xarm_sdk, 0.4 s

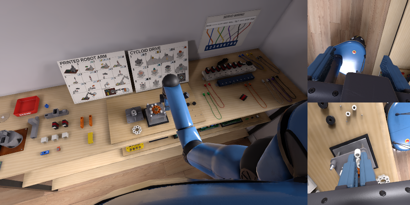R 517 -210 1010, 0 -1 -100, -98 17 0, 11. L 102 547 1012, 0 1 -100, 100 -8 0, 94. Base. Head -15 57. Camera 98 -18 1758, 53 -14 -84, -26 -97 0
right.set_servo_cartesian([517.2, -210.3, 1009.8, -179.8, -0.5, -100.0])
right.set_gripper_position(99)
left.set_servo_cartesian([102.5, 547.2, 1012.5, -180.0, -0.5, 85.7])
left.set_gripper_position(850)
base.move(0.0, 0.0, 0.0)
head.move(-14.8, 56.9)

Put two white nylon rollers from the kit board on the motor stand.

right.set_servo_cartesian([521.6, -149.6, 993.4, -180.0, -0.2, -100.0])
right.set_gripper_position(0)
left.set_servo_cartesian([102.4, 547.6, 1012.3, -180.0, -0.4, 85.7])
base.move(0.0, 0.1, 0.0)
